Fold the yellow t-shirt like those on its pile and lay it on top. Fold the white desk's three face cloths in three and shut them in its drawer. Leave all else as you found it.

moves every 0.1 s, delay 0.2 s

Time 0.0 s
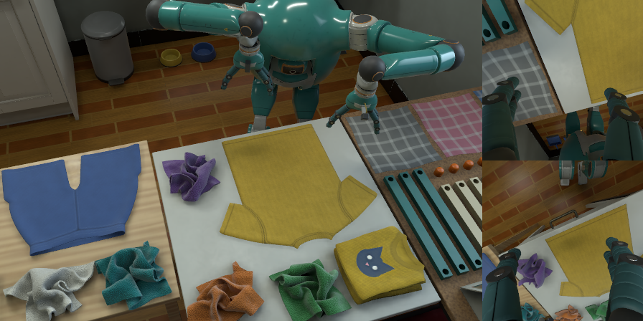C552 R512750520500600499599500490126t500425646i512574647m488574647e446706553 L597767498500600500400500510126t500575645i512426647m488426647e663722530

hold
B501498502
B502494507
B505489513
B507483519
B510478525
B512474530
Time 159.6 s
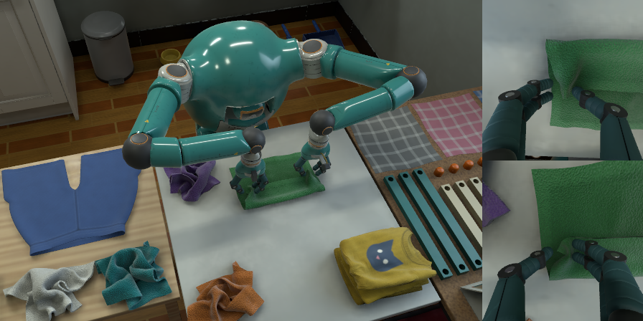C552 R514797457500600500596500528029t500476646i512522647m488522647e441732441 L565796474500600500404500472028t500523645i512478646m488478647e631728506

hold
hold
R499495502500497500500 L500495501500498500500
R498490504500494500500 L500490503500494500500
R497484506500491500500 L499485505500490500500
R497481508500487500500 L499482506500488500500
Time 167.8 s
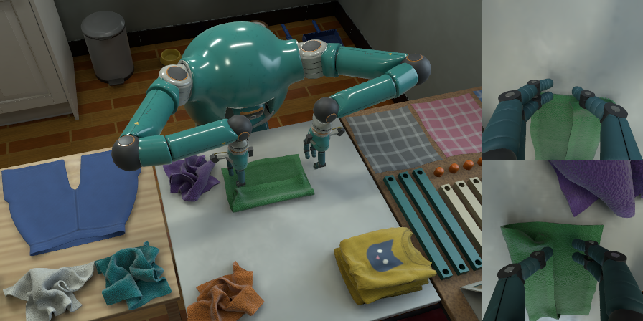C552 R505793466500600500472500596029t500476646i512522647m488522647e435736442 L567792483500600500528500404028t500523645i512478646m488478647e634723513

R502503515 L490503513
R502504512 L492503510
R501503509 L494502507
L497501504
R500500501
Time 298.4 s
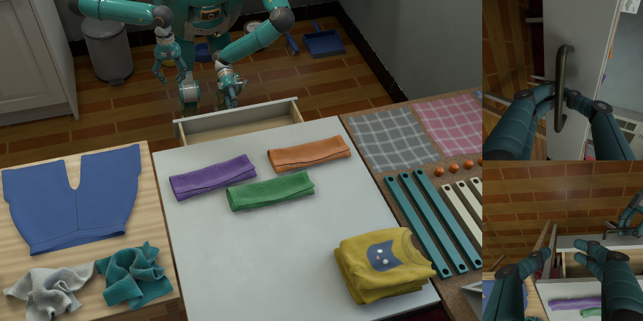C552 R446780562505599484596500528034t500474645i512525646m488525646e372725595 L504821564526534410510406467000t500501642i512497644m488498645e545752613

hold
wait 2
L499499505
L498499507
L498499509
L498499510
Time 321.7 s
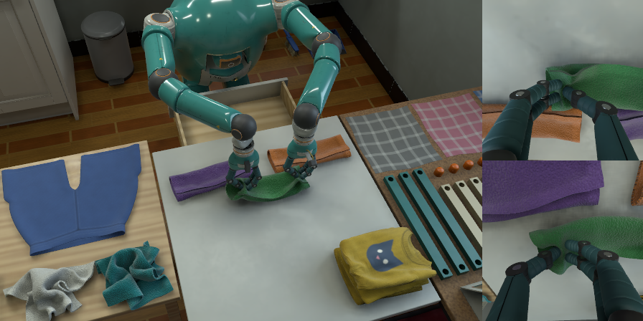C552 R510787453503599488596500527005t500489644i512511645m488511646e450734507 L554786465503599488404500473001t500509644i512491645m488490646e573727543

R499493501 L500493501
R499494500 L500494501
R499496500 L500495501
R500497500 L500496501
R500498500
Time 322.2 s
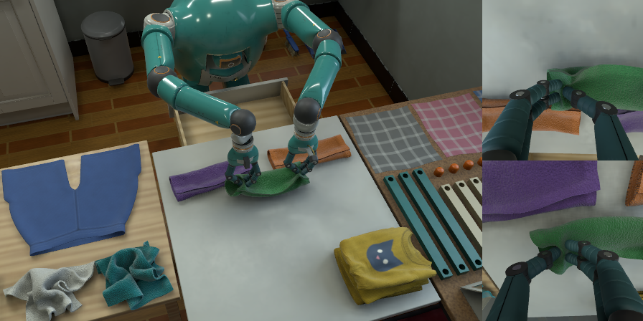C552 R509783454503599488596500527005t500489644i512511645m488511646e449732507 L554782466503599488404500473001t500509644i512491645m488490646e574725544

hold
hold
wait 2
R499497503 L500497502
R499493505 L500494506
R498488508 L499489510
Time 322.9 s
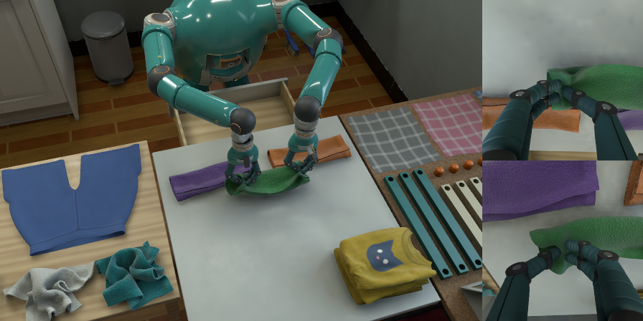C552 R509782454503599488596500527005t500489644i512511645m488511646e449732507 L554781466503599489404500473001t500509644i512491645m488490646e574724544

R497486512 L499486513500500499500
R496486515i500493498e487489501 L498486516
R496489517501500500500e486489502 L497488518
R496494519 L497493520
R495498520m500492497 L496498521
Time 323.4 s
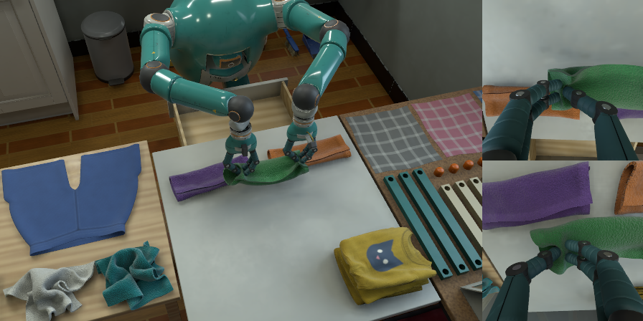C552 R508775460503599488596500527005t500489644i512511645m488511646e444728507 L553775473504599488404501473001t500509644i512491645m488490646e579719548

R494500521500500500500t500509496 L496500521500500500500
R494501522 L496500522e513490511
R494501523 L495500524
R494500524 L495500524
R494500524 L495501524500500500500
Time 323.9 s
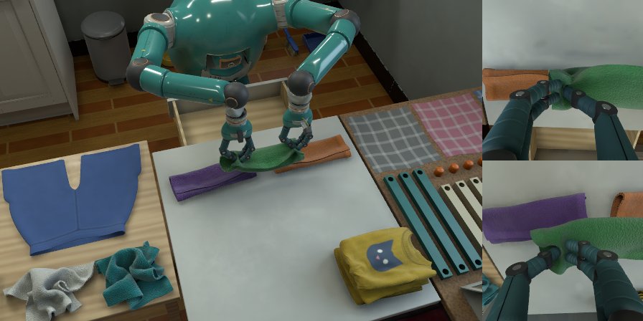C552 R505774471504599488596500528005t500489644i512511645m488511646e435726507 L550773484504599488404501473001t500509644i512491645m488490646e587714554

R493500524 L494500525
R493501525 L494500525
R493501525500500500500 L494500525
R493501525 L493501525
R493501525500500501500e490494504 L493501525e506492510
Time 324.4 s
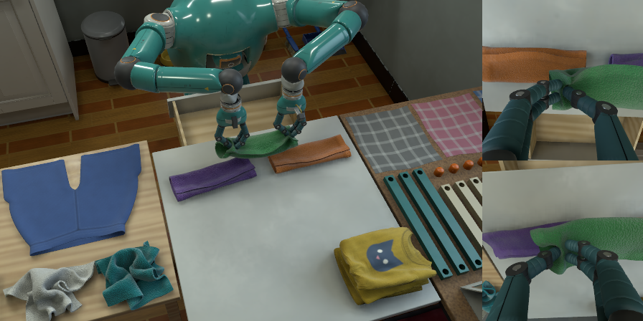C552 R500775486504599488596499528005t500489644i512511645m488511646e425725508 L546774499504599487404500473001t500509644i512491645m488490646e594710561

R493501525 L494501525500500500500
R494500525500500500500 L494501525
R494500524 L494501525
R494501524 L494501524
R494502523 L494501523
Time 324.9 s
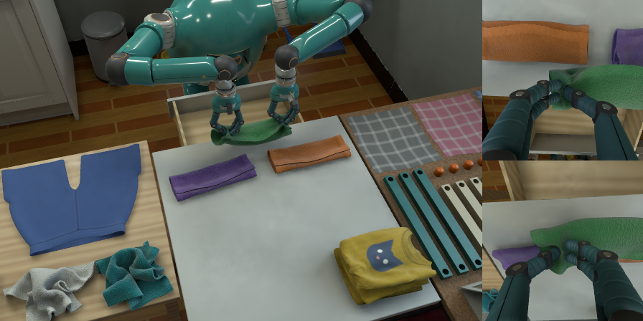C552 R497775499504599487596500528005t500489644i512511645m488511646e420723510 L542774512504599486404500473001t500509644i512491645m488490646e597707565

R494502523500500500500 L495501522
R494503523 L495503523500500500500
R493505523499500500500 L494506524499500499500
R493509524e496497502 L494509525e501495504
R494513524499500500500e497498501 L494512524499500500500e500496503
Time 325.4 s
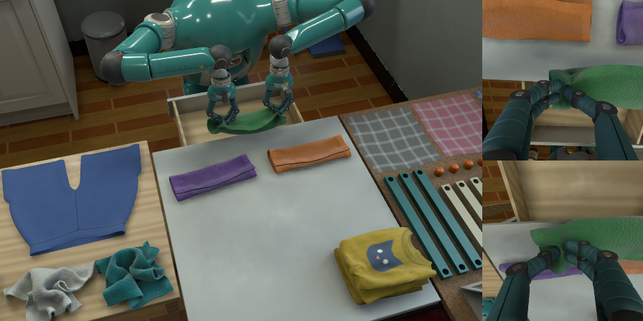C552 R493776513505599486596499528005t500489644i512511645m488511646e416723511 L538776526505599485404500473001t500509644i512491645m488490646e599706569

R495515522499500500500 L495515522e500499501
R495517518499500500500 L496517518499500500500
R497517511499500500500 L498518512
R498518506499500500500 L499519507499500499500
R499520503499500500500 L500520503
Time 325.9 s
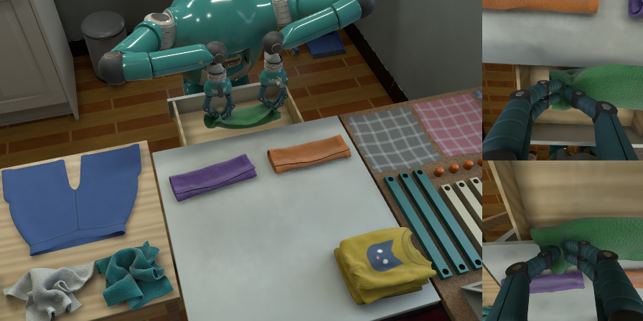C552 R490784523505599484596500528005t500489644i512511645m488511646e415723511 L535783536505598483404500473001t500509644i512491645m488490646e600705570

R499522502499500500500 L500521502499500500500
R500523501 L500523501499500500500
R499524501499500500500 L500524501499500500500
R499524500498500500500 L500523501499500500500e495509491
R500521500 L500521501499500500500
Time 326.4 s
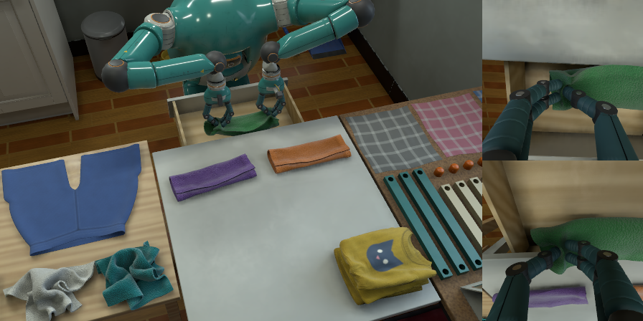C552 R490795524505598482596500528005t500489644i512511645m488511646e416729509 L535795537506598482404500473001t500509644i512491645m488490646e599710566

R500516500 L500517500499500500500
R499512500 L501512500
R499506500499500499500 L500506500
hold
hold
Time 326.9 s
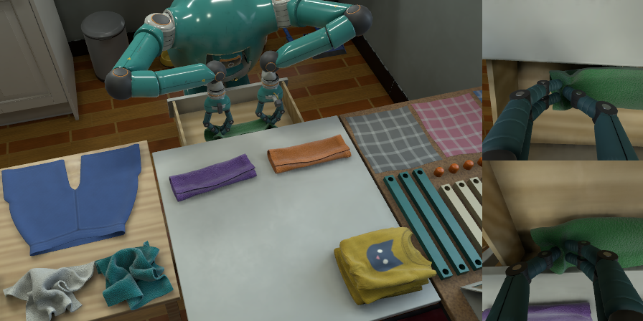C552 R489805524505598481596500528005t500489644i512511645m488511646e418735508 L535804537506598480404500473001t500509644i512491645m488491646e597715561

R500500500
hold
R500502500e502497500 L501501500499500499500
R500504499 L500503500
R501505499 L500504499
R501506499 L500505499
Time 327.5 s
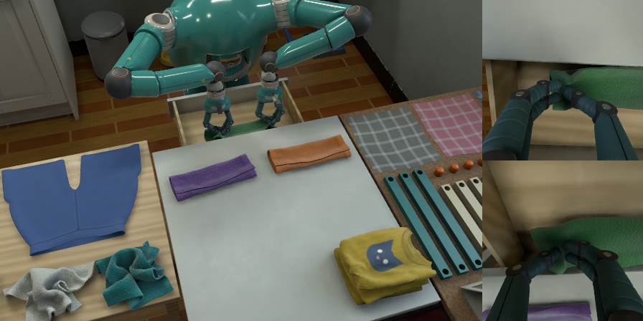C552 R490805524506598480596500528005t500489644i512511645m488511646e418735508 L535805537506598479404500473001t500509644i512491645m488491646e597715561

R501505499499501501500 L500505499499500500500
R500505499 L500504499
R500505499499500500500 L500504499
R500505499 L500505499
R500505499 L500505499499500500500
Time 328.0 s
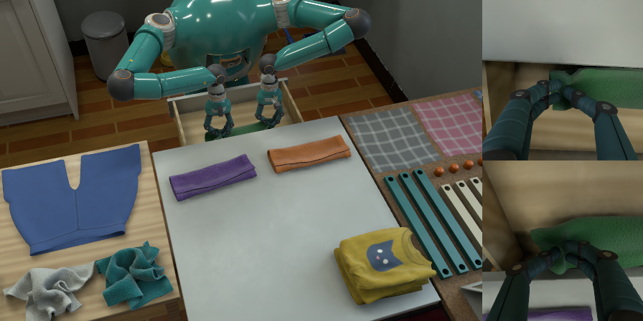C552 R490809524506598479596500527005t500489644i512511645m488511646e419737507 L535808536507597479404500473001t500509643i512491645m488491645e596717559

R501505498 L500504499
R501505498499500500500 L500504498
R501505498 L500504497499500500500
R500504498499500500500 L501504498
R500504497 L501505498499500499500
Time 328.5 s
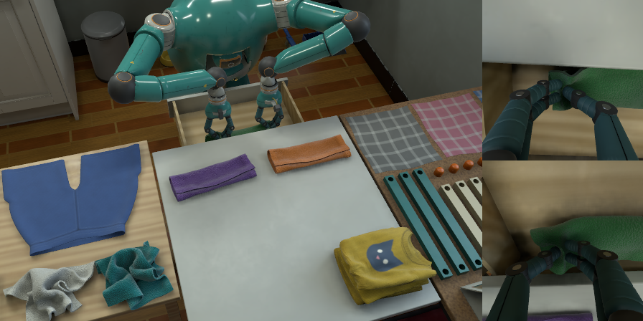C552 R490811523506597478596500527005t500489644i512511645m488511646e419739507 L535810535507597477404500473001t500509643i512491645m488491645e596719558

R501505497499500500500 L501505497
R501505497498500499500 L501504497499500500500
R500504497 L501504497499500500500
R500504498499500500500 L501504498499500500500e498500499
R500505498 L501505498499500500500
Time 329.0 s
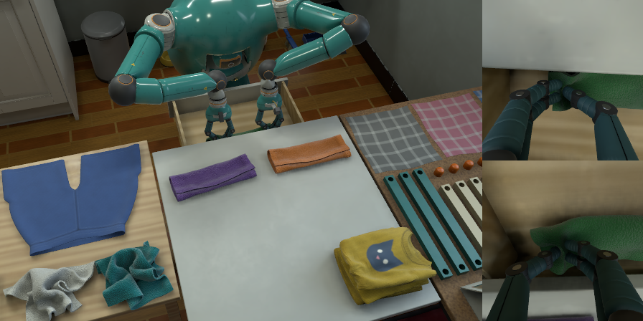C552 R491814521507597476596500527005t500489644i512511645m488511646e419741507 L536813534507597476404500473001t500509643i512491645m488491645e596721557

R501505498 L500505498
R501504497 L500505498
R500505498 L501505498
R500505498 L501505498
R501505498 L501505498
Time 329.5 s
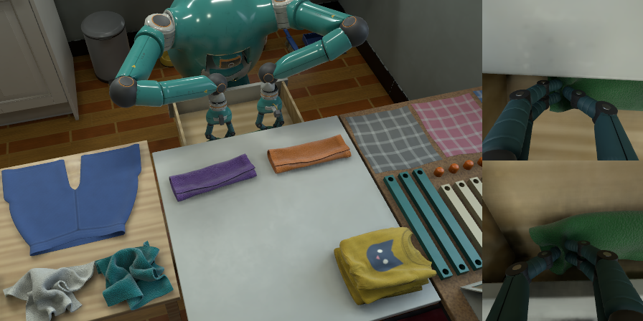C552 R491816520507597475596500527005t500489644i512511645m488511646e420742506 L536815533507596475404500473001t500509643i512491645m488491645e595722557

R501505498 L501504498
R500505498 L501504498
R500505498 L500505498
R500505499 L500505498
R500505499 L501505499
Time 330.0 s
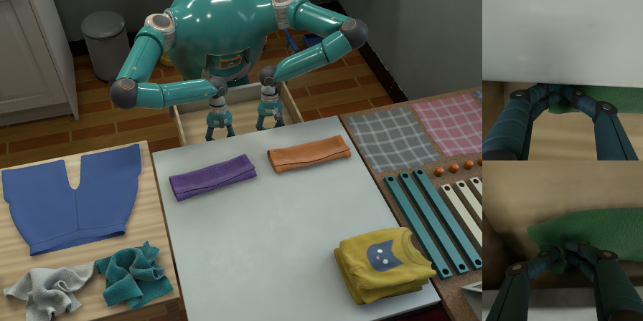C552 R491819519507597475596500527005t500489644i512511645m488511646e420745506 L536818532507596475404500473001t500509643i512491645m488491645e595724556

R500505499 L501505499
hold
L500501500
hold
hold
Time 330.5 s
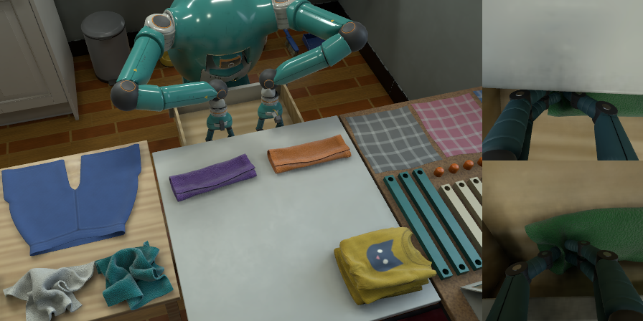C552 R491821519507597476596500527005t500489644i512511645m488511646e420746506 L536820531507596475404500473001t500509643i512491645m488491645e595725555

hold
R500500499498500499500 L500500499498500499500
R500500498497500499500 L500500498497500499500
R500500498496500499500 L500500499497500499500
R501499498496500499500 L500500499496500499500
R501500498496500499500 L500500499496500499500
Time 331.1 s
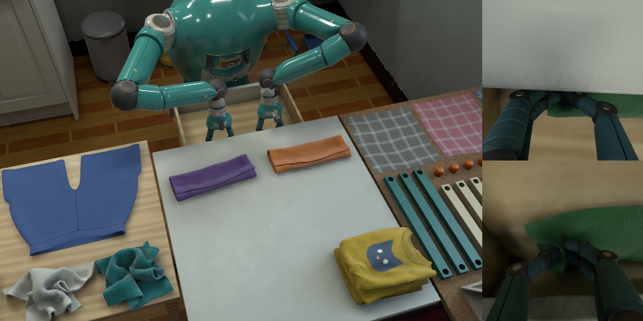C552 R492821518508596472596500527005t500489644i512511645m488511646e420746506 L537820530509595471404500473001t500509643i512491645m488491645e595726555

R500500498496500499500 L500500498497500499500
R500500498496500499500 L500500498497500499500
R500500498497500499500 L501500498496500499500
R500500498497500499500 L501500498496500500500
R500500498496500499500 L500500499497500500500e498499499
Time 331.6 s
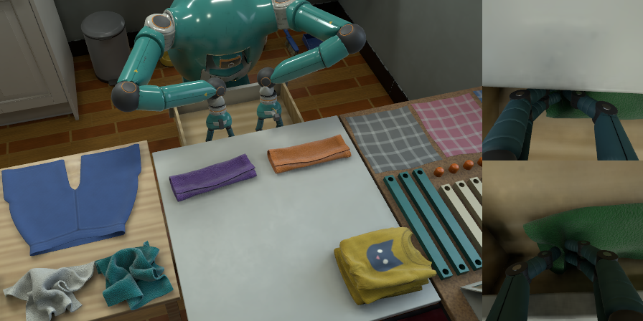C552 R492821517510593465596500527005t500489644i512511645m488511646e420747506 L537820529510593465404500473001t500509643i512491645m488491645e594727554

hold
hold
hold
R500499500 L501500500
R499499500t500505498i500497499m500496498 L502500500t500496498i500503498m500503498
R498499499t500495500i500506500m500506500 Lt500507500i500493500m500493500
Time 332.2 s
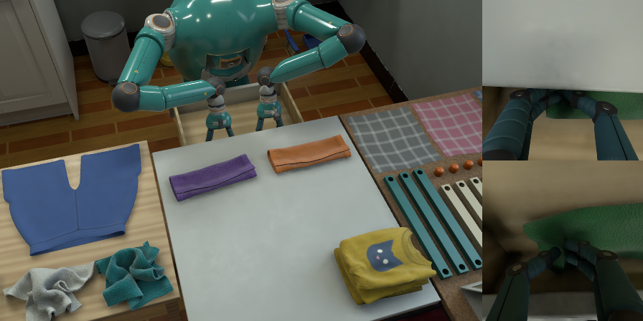C552 R492821516511592462596500527005t500489644i512511645m488511646e421747506 L537820529511592462404500473001t500509643i512491645m488491645e593726553

Rt500486502i500513501m500513501 L502500500t500516502i500485501m500485501
R498500500t500485502i500514501m500514501 L502499501t500518502i500483501m500484501
R498499500t500489501 L502499501i500488501m500489501
Lt500505501
R499499499i500501500 L501499500t500501500i500498500
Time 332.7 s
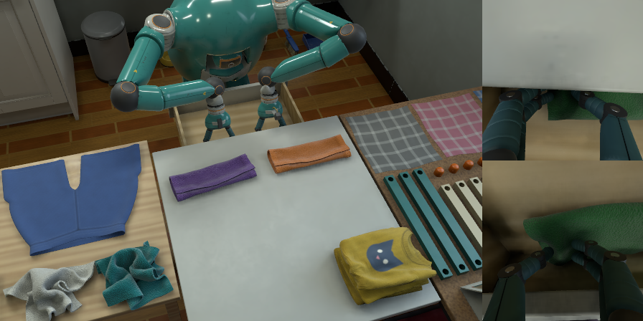C552 R491820516511592462596500527030t500476645i512523646m488523647e420747506 L538819529511592462404500473030t500524645i512477646m488477646e594726554

L501499500
R498499500 L501499500
L502500501
R499500500 L502500501
R499500499
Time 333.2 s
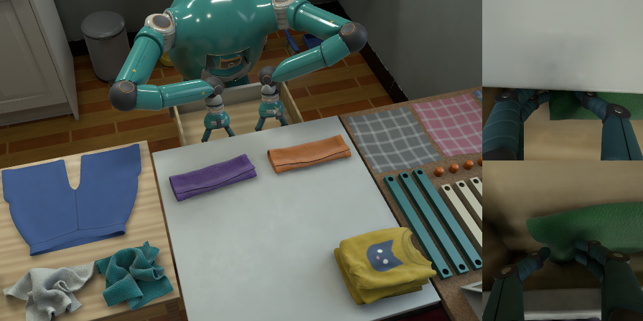C552 R490820516511592462596500527036t500473645i512526647m488526647e418747507 L539819529511592462404500473036t500527645i512474646m488474646e595726555

R498500499e501495501 L501499500
Re500495500
R500499500
hold
hold
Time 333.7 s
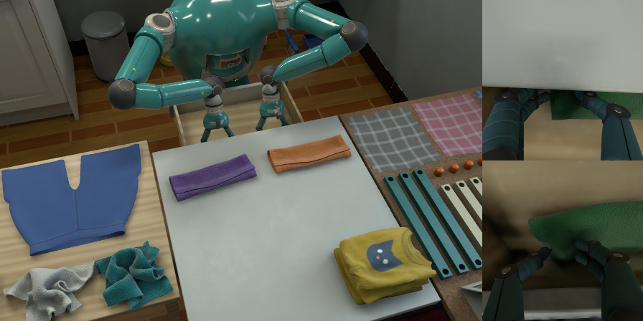C552 R490820516511592462596500527036t500473645i512526647m488526647e418745507 L539819530511592463404500473036t500527645i512474646m488474646e596726555

R498500500 L501499501
R495499500 L501497502
R493497500 L501495502
R492496500 L501494503500500499500
R493494501501500501500 L502493504
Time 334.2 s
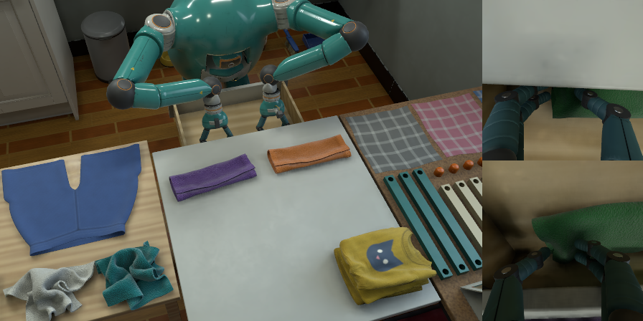C552 R488819515511592462596500527036t500473645i512526647m488526647e417745507 L539818530511592462404500473036t500527645i512474646m488474646e596725556

R494492502 L501491505501500500500
R495490504501500501500 L501490505
R496489505502500500500 L501490505501500501500
R498488505502500500500 L501490505502500501500
R499488505502500501500t500502500i500498500m500498500 L501490505502500500500t500498500i500502500m500502500e500489505
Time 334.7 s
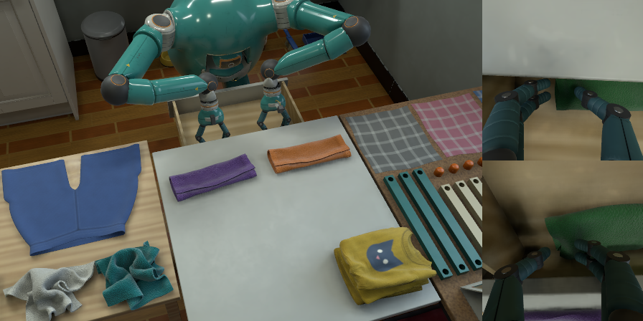C552 R485814517510593464596500527036t500473645i512526647m488526647e412741508 L540813533511592463404500473036t500527645i512474646m488474646e598721559

R500488505502500501500t500503499i500497499m500497499 L502490505502500500500t500497500
R501488505503500500500t500502500i500498500m500498500 L502490505503500501500t500499500
R502489505503500501500t500504499i500497499m500496499 L502489504503500501500t500496499i500503500m500503500
R503489505503500501500t500500501i500500501m500499500 L503489504503500500500t500501500i500501500m500501500
R503489505503500501500 L504490504503500500500t500501500
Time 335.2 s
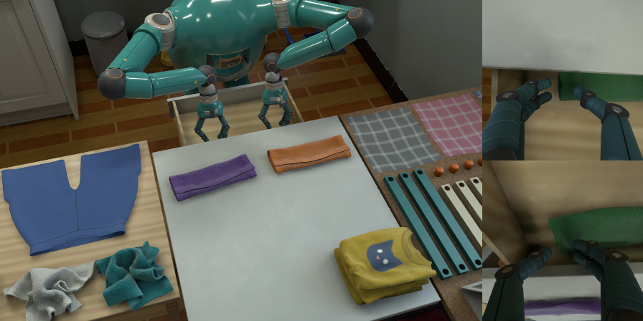C552 R485808520509594468596500527031t500475645i512523646m488524646e412736509 L541807536509594468404500473031t500524645i512476646m488476646e600716563

R503489504503500501500 L504489504503500501500m500499500
R505489504503500501500m500501500 L504489504503500501500
R506489504503501501500 L504489504503500501500
R505490504503501500500 L503490504503500501500
R505491503503500500500 L503492503503500500500
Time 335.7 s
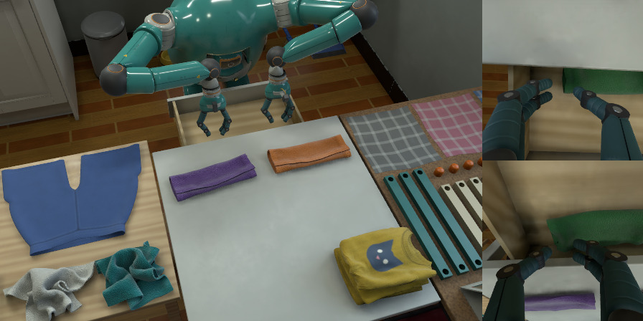C552 R487802522507596474596501527032t500475646i512524647m488523646e415732509 L543801538508596473404500473031t500525645i512477646m488476646e604713569

R504494502 L503494502502500500500
R503496501 L502495501
L501497501501500500500
hold
R500500500
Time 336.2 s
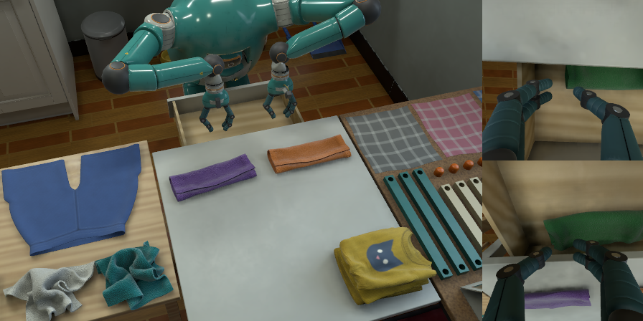C552 R489799524507597476596500527032t500475646i512524647m488524646e416731509 L544798540507597476404500473031t500525645i512477646m488476646e605712571

hold
Rt500505500i500495500m500496501
R501501501t500506500i500494500 L499501499
R502502501t500506500i500494500m500495500 L497503499e495498496
R503504501499500500500t500506500i500494500m500494500 L494504499
R504506501498500500500t500506500i500494500m500494500 L492505498
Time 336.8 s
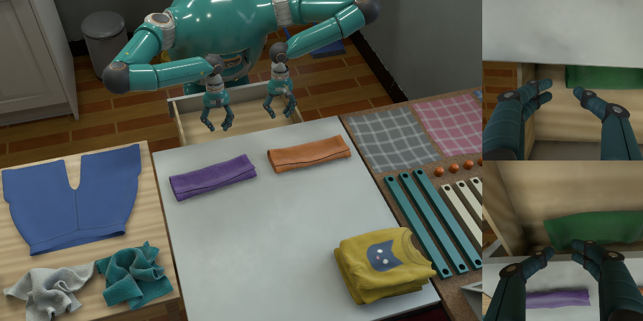C552 R489799524507597476596500527022t500480646i512519647m488520647e417731509 L543798539507597477404501473031t500525645i512477646m488476646e604711571

R504507501498500500500t500506500i500494500m500494500 L491507498
R504508501498500499500t500506500i500494500m500494500 L490508498499499500500
R505508501497500499500t500506500i500494500m500494500 L490508497
R505508500497500499500t500506500i500494500m500494500 L491508497
R505508500497500499500t500506499i500494499m500494499 L492508497
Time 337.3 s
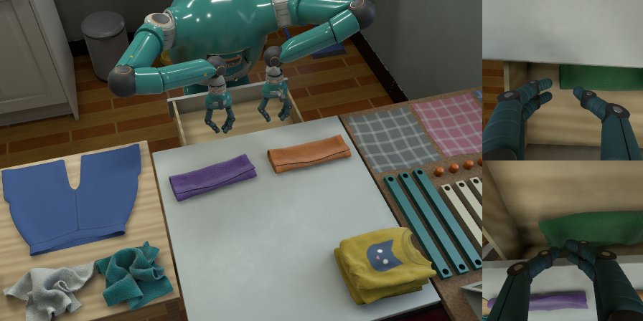C552 R491803524507596473596500527006t500488646i512511647m488512647e420733508 L539802538508597476404501472031t500525645i512477646m488476646e600712566

R505509500497500499500t500502499i500497499m500497499 L492509497
R505509499497500500500t500505498i500495498m500495498 L493509497499500501500
R505509499497500500500t500509496i500492497m500492497e511503498 L493509497
R505509499496500499500t500512494i500490496m500491496 L494509497e490504492
R505510499495499499500t500508496i500493497m500494497 L494509496
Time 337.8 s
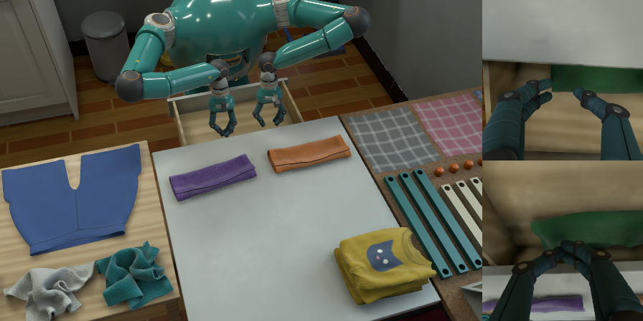C552 R494808524509594467596501527000t500496644i512504646m488505646e426737506 L534807536507597475404500472031t500525645i512477646m488476646e595716559

R505510497494500498500t500501500i500499500m500499500 L494509496
R505511496493500498500m500500501 L495510496
R504510494492500498500t500501500 L496510496
R504510494492500498500m500499499 L497510496
R504510494492500498500 L498509497
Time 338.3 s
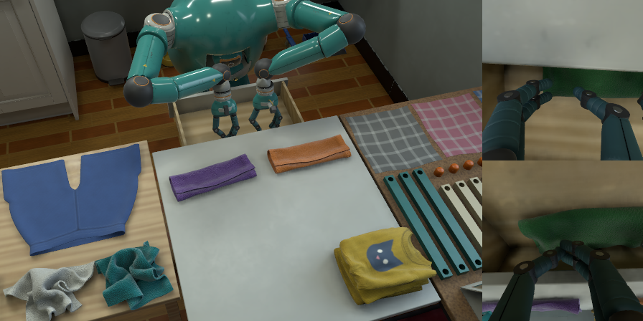C552 R497813522512589456596500527000t500495645i512504646m488505647e432742505 L531812534507597475404500472031t500525645i512477646m488476646e591719555

R504509494492500498500 L498509497
R502509493492500498500t500502499i500498499m500498500 L499509497
R503508494492500498500 L500509497
R502507494493500498500 L500507498
R502506495494499499500 L500506498
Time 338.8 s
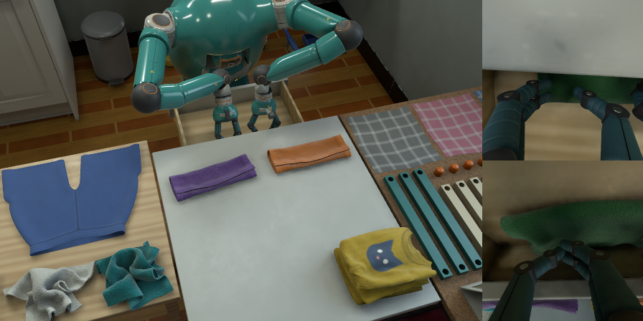C552 R499818519515582444596500527000t500495645i512504646m488505646e435747505 L531817532507597475404500472031t500525645i512477646m488476646e590722553

R501504496495500499500m500499499 L500505499
R500502497497500499500 L500503499
R500501499 L500502500
hold
hold
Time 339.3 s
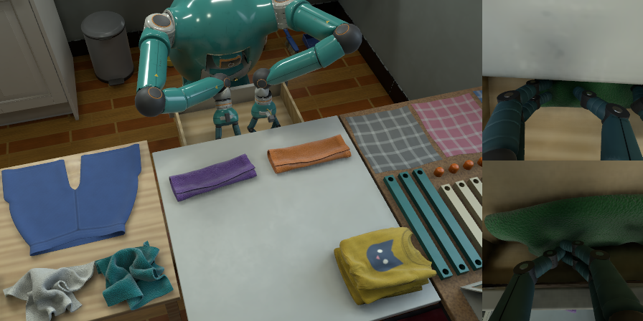C552 R500820516518576438596500527000t500495645i512504646m488505646e438750505 L531820531507597475404500472031t500525645i512477646m488476646e590725552

hold
R500501500
R500501499499500500500 L500501500
R500502499 L500503500e498499499
R500502500 L500504500
R500502500 L500503499
R500502499499500499500t500504499i500496499m500497499 L500503500
